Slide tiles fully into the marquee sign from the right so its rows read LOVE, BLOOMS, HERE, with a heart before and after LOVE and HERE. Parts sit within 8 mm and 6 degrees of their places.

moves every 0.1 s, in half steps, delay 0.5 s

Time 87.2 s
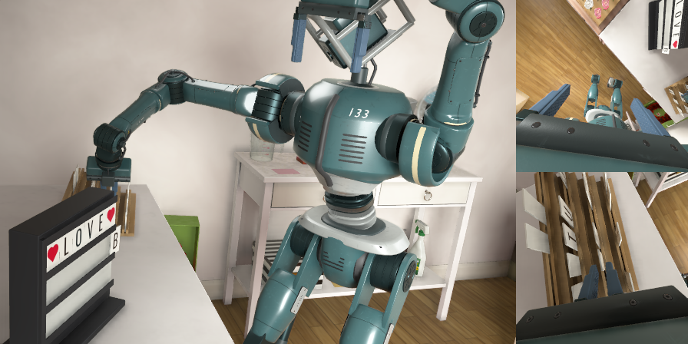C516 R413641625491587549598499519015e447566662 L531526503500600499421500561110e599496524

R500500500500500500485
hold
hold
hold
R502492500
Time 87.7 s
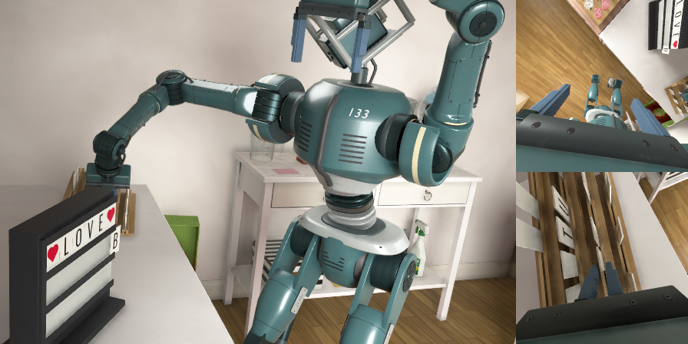C516 R413644625491587549598499519015e446566661 L531526503500600499421500561110e599496524

R502478500
R505460491498496500500
R514444472498492498500
R524448445491476489500
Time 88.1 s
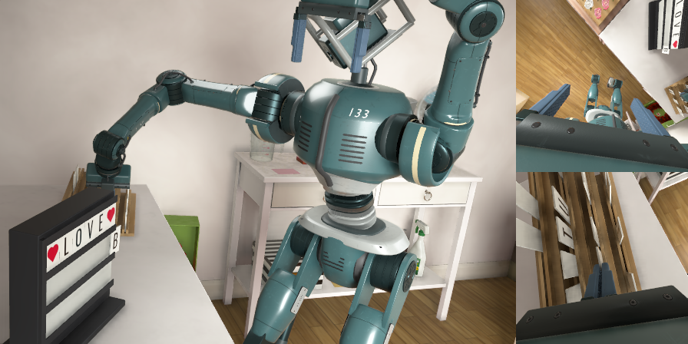C516 R413644625491587549598499519002e446566661 L531526503500600499421500561110e599496524

R535466418481450477500
R541482409475428472500
R538490412471416474500
R533494418469410478500
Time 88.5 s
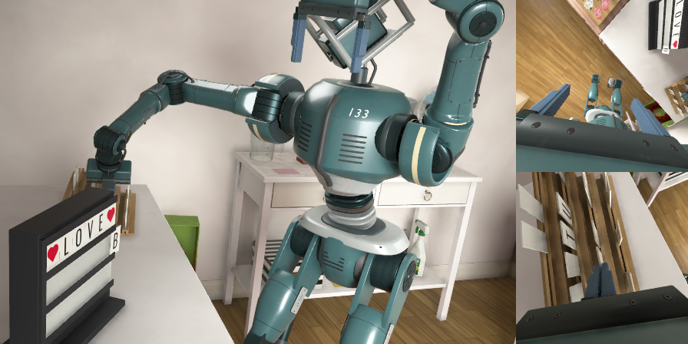C516 R413640624491587548598499520002e447566662 L531526503500600499421500561110e599496524

R533496420470410484500
R533494420471408492500
R533492420472408498500
R533492420471408504500
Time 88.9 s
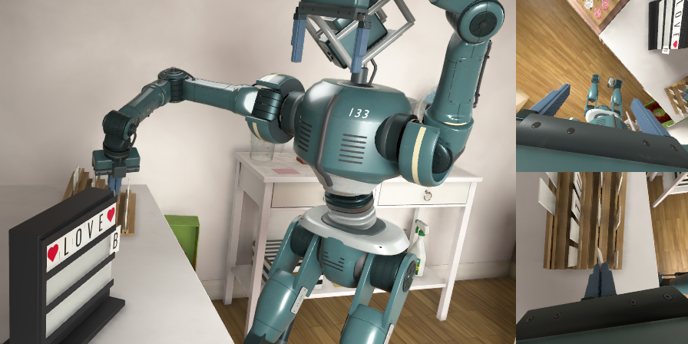C516 R420632609489593535585491551002e447564661 L531526503500600499421500561110e599496524

R533492420472406512500
R533490420471408520500
R533490420472410527500
R533488420473412533500
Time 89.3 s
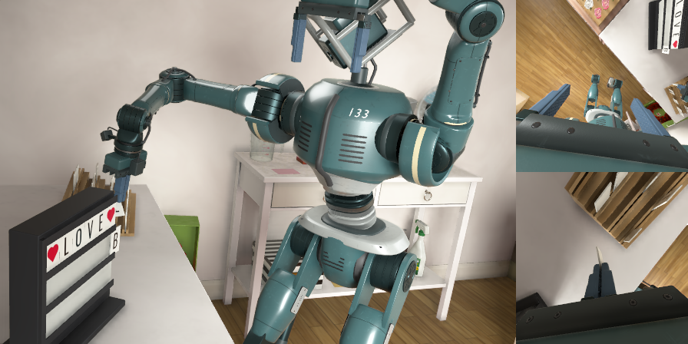C516 R427630592487599505534499594002e447565662 L531526503500600499421500561110e599496524

R531488419473416539500e495496489
R530486415474420545500e491494477
R528486409476426547500e483490461
R521488406480442542500
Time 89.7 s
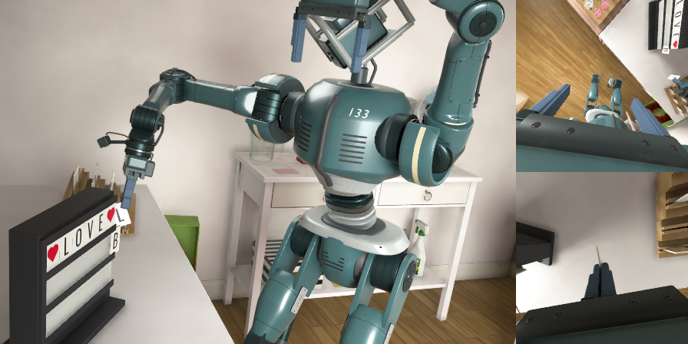C516 R435629575486596475467519593002e448565663 L531526503500600499421500561110e599496524

R507492414488466527500
R499498431494484511500
R494498453
R494498471
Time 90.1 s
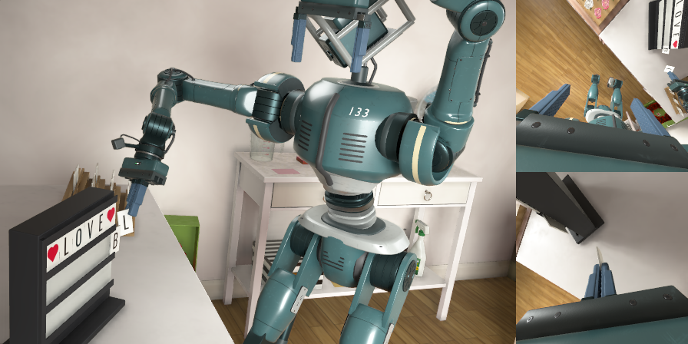C516 R441626557485584448415516551002e446565660 L531526503500600499421500561110e599495524

R494500483
R497500492
R499500496
hold
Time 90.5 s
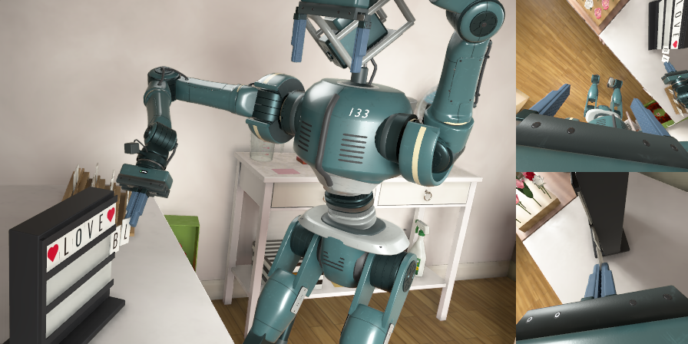C516 R444624540485575435402500522002e441563647 L531526503500600499421500561110e599496524

hold
hold
hold
R499498494498502502500
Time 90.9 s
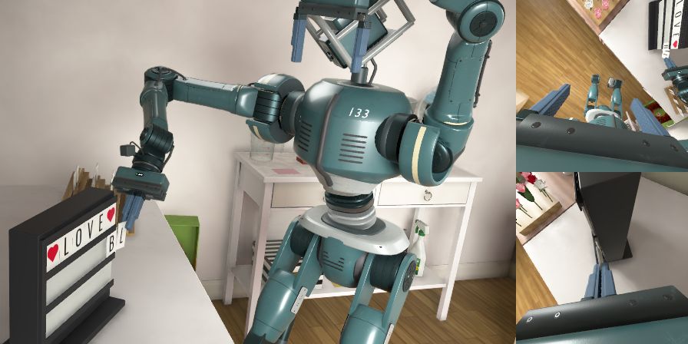C516 R443624535486575435402500522002e440562642 L531526503500600499421500561110e599496524

R498496488
R496498487
R495500493
R496504497
R496506497
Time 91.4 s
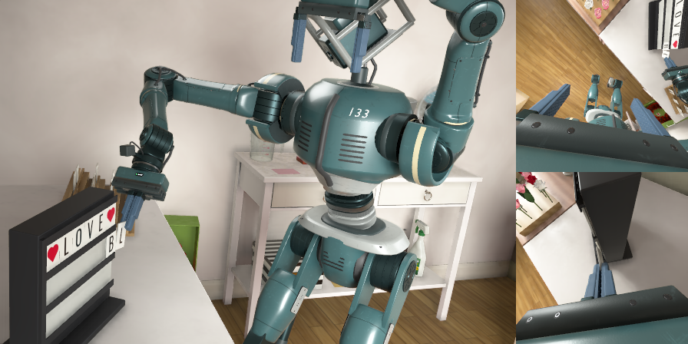C516 R443624535485575435403500522002e440562642 L531526503500600499421500561110e599496524

R497506496506500499500
R497504492512500498500
R496498487519502496500
R496494483523502495500
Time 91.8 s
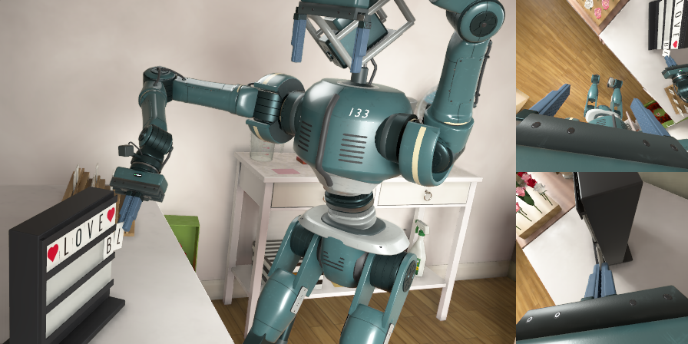C516 R442624533485574434403500523002e440562640 L531526503500600499421500561110e599496524

R494492481523500495500
R495494477517500496500
R496496481508500499500e500486468
R500498486e501490480
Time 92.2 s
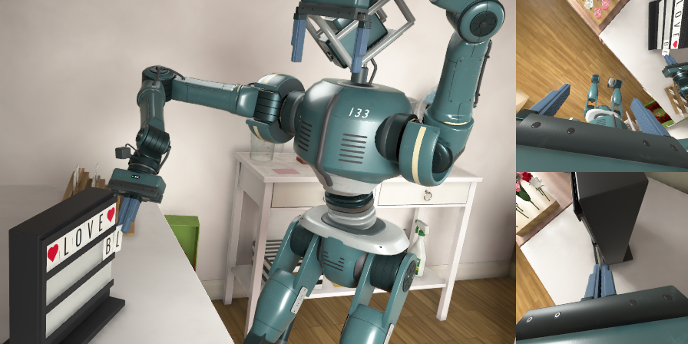C516 R442625531486578439403500523002e439561638 L531526503500600499421500561110e599496524

R501498492
hold
hold
R500500500
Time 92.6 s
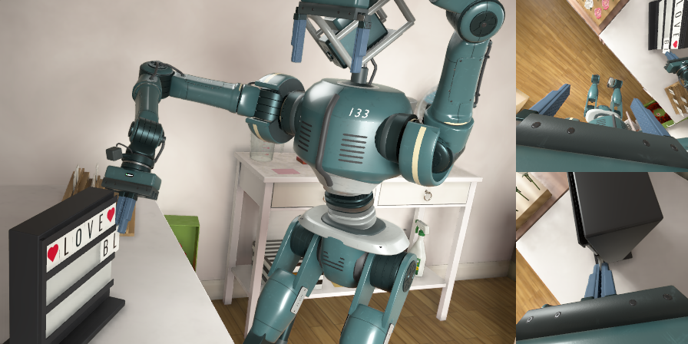C516 R441624527488586451403500523002e439557628 L531526503500600499421500561110e599496524

R500500500500500498513
hold
R500500500500500500500
hold
R501500504
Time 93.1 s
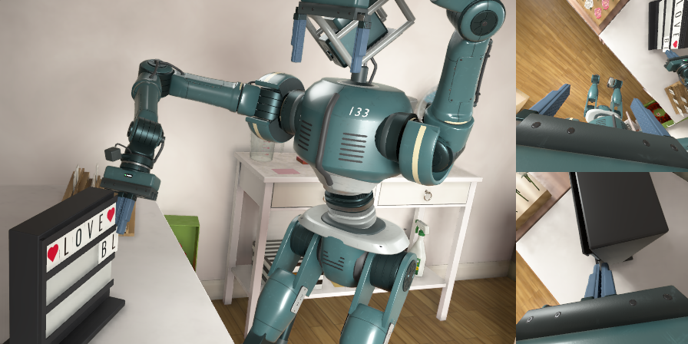C516 R441623526488586451403499523002e439556625 L531526503500600499421500561110e599495524

R506496519
R507494541
R503492571500504498500
R497496596503512492500
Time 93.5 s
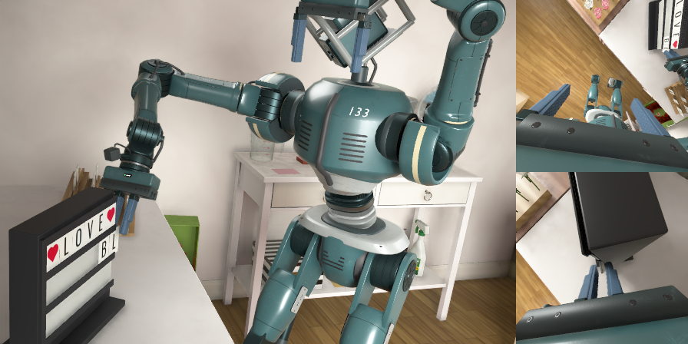C516 R441623526488586451403500523015e439556625 L531526503500600499421500561110e599495524

R482500617510530483500
R469506629515550476500
R462510630518570470500
R463512628522582469500
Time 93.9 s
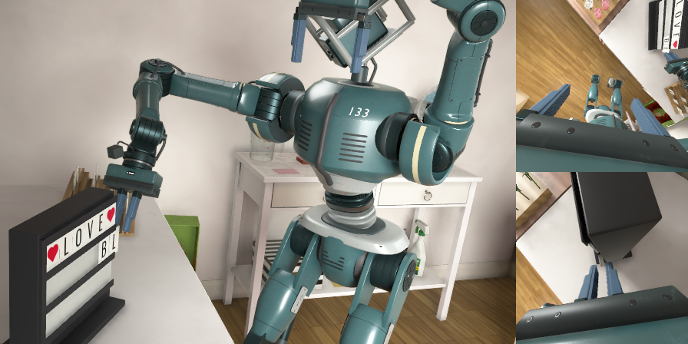C516 R442623530488586451403500523015e439556629 L531526503500600499421500561110e599495524

R463510626524590471500
R463508626525592477500
R463508626524592483500
R463508626524594487500
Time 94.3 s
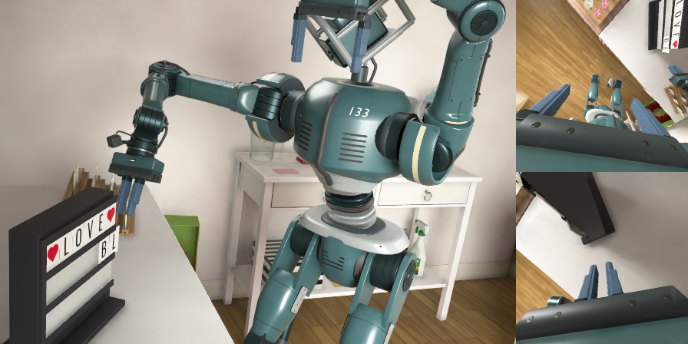C516 R438622553488590459410508543015e442560650 L531526503500600499421500561110e599495524

R463508626525594493500
R463508626526596499500e527522536
R463506626525594507500e528524534
R463504626526594514500e528522530
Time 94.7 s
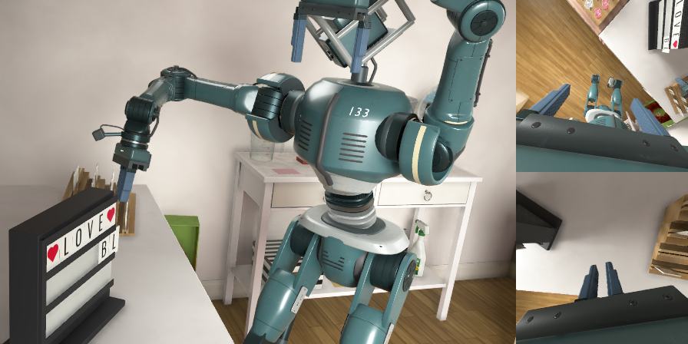C516 R431624580488597481454511588015e448564664 L531526503500600499421500561110e599495524

R463504626526592518500e525514528
R463504626525590524500e523514523
R463506628527586528500e523512523
R463504626524576529500e523512521
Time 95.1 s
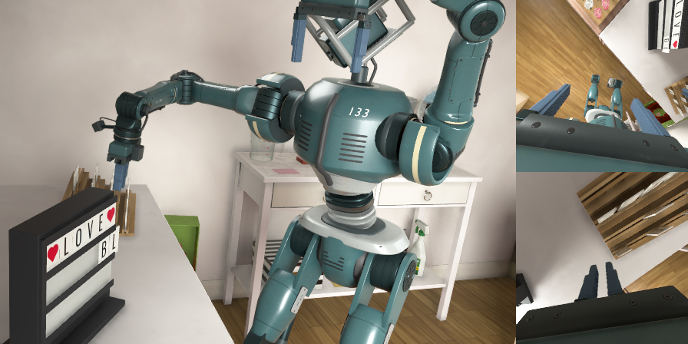C516 R423626606489599506520496598015e454568673 L531526503500600499421500561110e599496524

R466508621519556525500e525514522
R468512607512536518500e529512524
R475514581507520511500e522510517
R483514552
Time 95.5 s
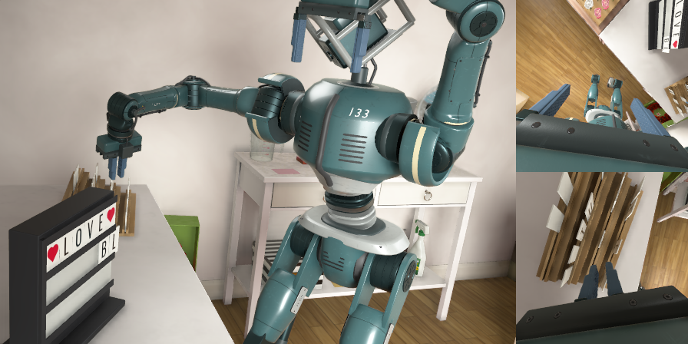C516 R415627633490594531578488562015e460572680 L531526503500600499421500561110e599496524

R491512525
R497510510
R500506502
hold
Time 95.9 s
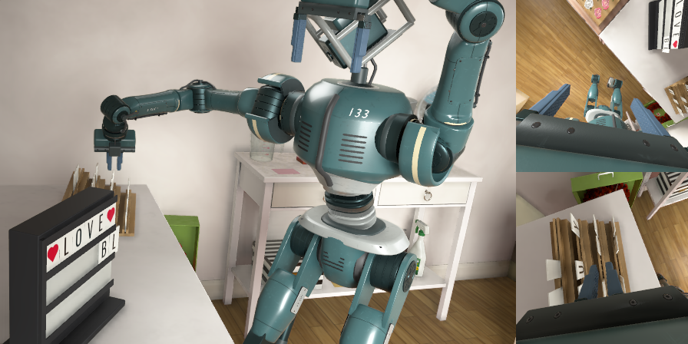C516 R408629658491588547597498522015e466575685 L531526503500600499421500561110e599496524

R500500500
hold
hold
R498516500
